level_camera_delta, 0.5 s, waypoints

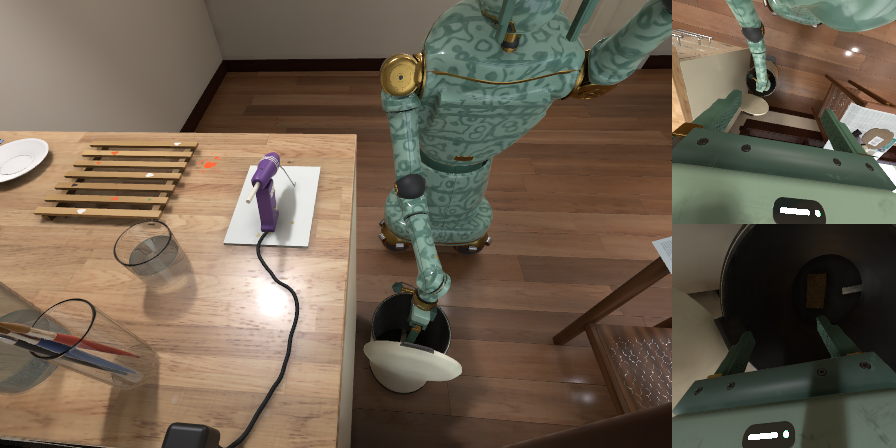R 182 1027 380, -23 92 -32, 24 37 90, 87. L 336 264 617, 0 100 0, 100 0 -8, 110. Camera 1381, -4 78 62, 100 5 0

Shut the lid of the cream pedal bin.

R497313492495504510497 L500500500500500500500
